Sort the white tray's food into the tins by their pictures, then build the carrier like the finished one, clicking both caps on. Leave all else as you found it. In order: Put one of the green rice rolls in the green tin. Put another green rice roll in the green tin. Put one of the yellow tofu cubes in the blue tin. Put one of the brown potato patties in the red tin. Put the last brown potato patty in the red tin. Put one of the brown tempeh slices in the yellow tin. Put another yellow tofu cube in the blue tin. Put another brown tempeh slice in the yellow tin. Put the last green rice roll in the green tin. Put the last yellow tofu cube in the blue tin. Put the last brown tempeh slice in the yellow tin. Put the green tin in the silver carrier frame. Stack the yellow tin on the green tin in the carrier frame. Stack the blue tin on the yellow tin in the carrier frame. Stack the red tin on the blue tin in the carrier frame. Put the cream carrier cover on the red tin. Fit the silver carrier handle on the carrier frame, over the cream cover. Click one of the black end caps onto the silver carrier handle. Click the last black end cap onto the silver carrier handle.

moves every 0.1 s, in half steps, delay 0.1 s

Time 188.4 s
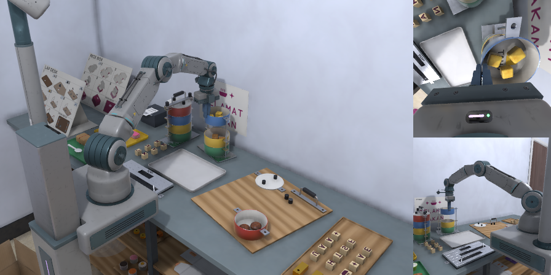C529 R500723710500600500585500553002e453639640

R500560500
R500564500
R500554500e500524513
R502538499e497518512
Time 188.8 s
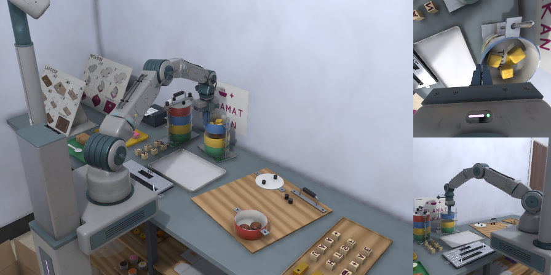C529 R500734710500600500585500553002e454644642

R500518500
hold
hold
hold
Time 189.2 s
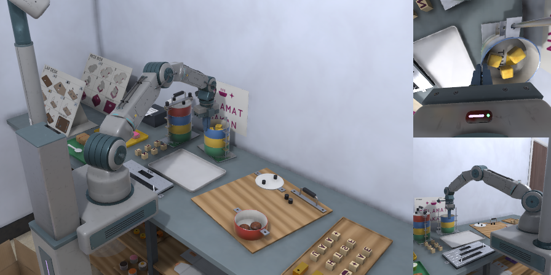C529 R500740710500600500585500553002e454646643

R500500500500500500512
hold
hold
hold
R501486497
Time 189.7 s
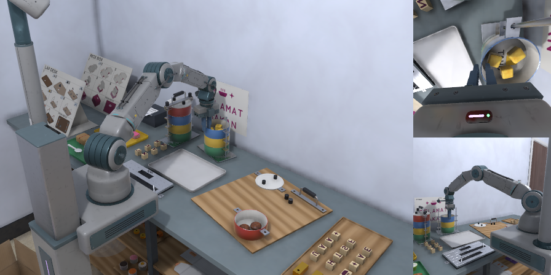C529 R500740710500600500585500553014e454646644

R501462497
R503442483
R507436459
R514446430
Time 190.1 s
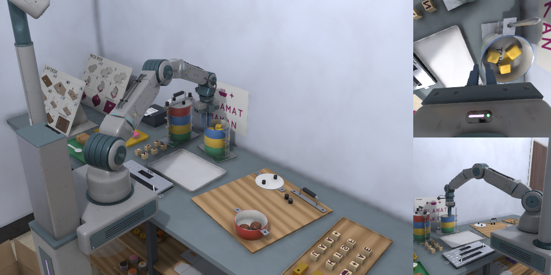C529 R501731707500600500584500554014e453638639

R519466407
R520484396498498501500
R522494391
R522498391
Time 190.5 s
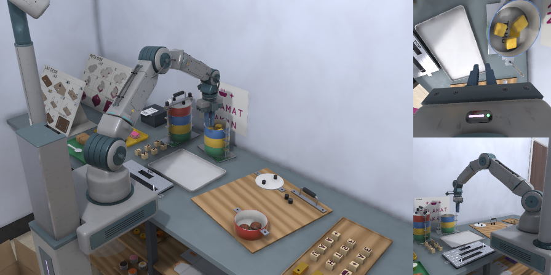C529 R504725690500600500584500554014e453626630

R520498391
R520498391500498500500
R520500391
R522500391e502468453
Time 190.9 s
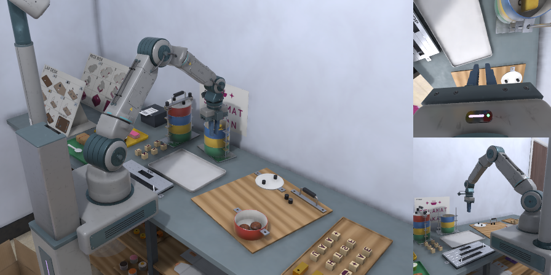C529 R508724667500600500584500555014e454615618

R522500391
R520500391
R521498393
R523498392500498500500
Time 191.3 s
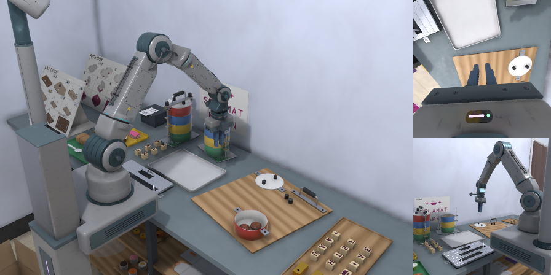C529 R513724643500600500583500555014e456609607

R520500391
R520500391
R520500391
R522502391
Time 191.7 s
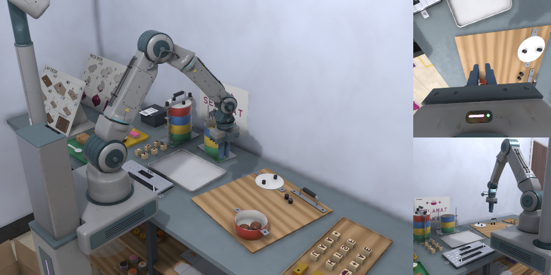C529 R517724619500600501583500556014e458605596

R522504391498498501500
R521506393
R519512394
R521520393499500498500e524506467
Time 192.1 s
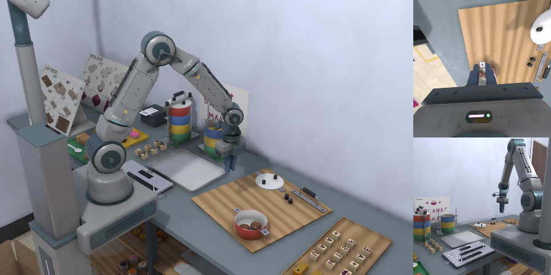C529 R521725596499600500582500557014e461603586

R519528394
R518540401
R517554408500498500500
R516568426
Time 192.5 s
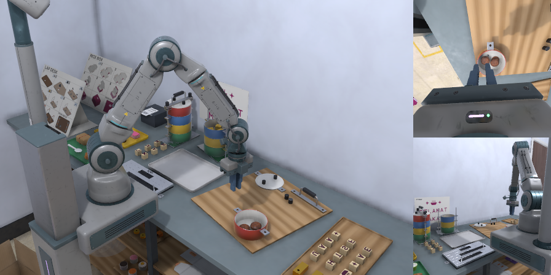C529 R525731573500600500582500557014e468606577

R511580448
R506576471
R502560486
R500538496
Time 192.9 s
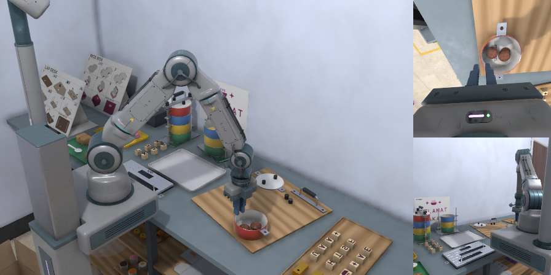C529 R528749561500600500582500558014e482617570

R500516500
hold
R498500501
hold
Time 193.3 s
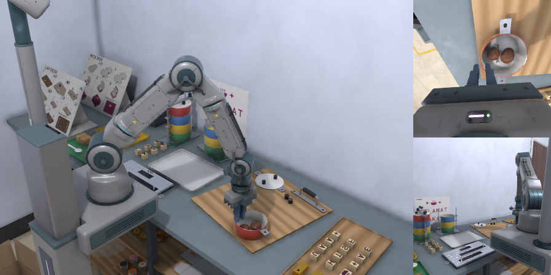C529 R528752561500600500582500558014e484618570

hold
hold
hold
R499522503
R498546505
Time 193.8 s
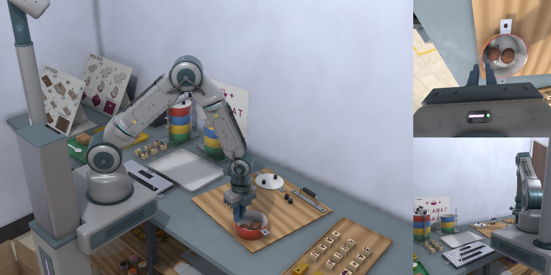C529 R528753561500600500582500558014e484618570

R497554504
R498546501
R500526500
hold
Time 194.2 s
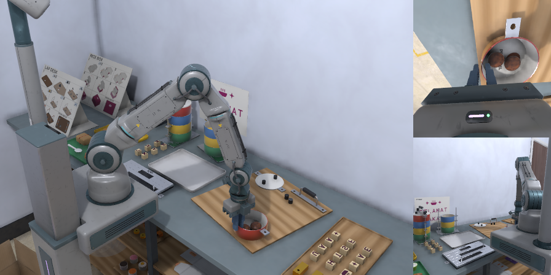C529 R527763561500600500582500558014e490624569

hold
hold
hold
R500500500498500501486
hold
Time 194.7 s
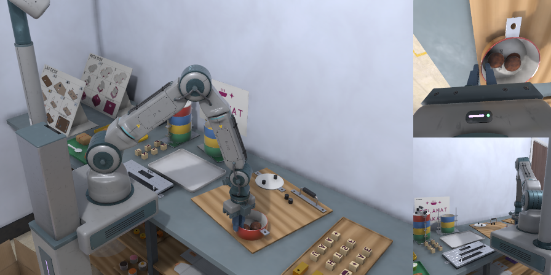C529 R528763561500600500582500558012e490625569

R498500501
hold
R500496500
R500478500
R500452500e472468511
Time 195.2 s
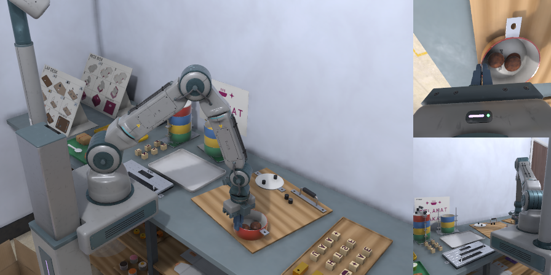C529 R527763561500600500582501557002e490625569

R500428500e457452511
R499412503e447446509
R499404507e438442509
R497400512e434444511
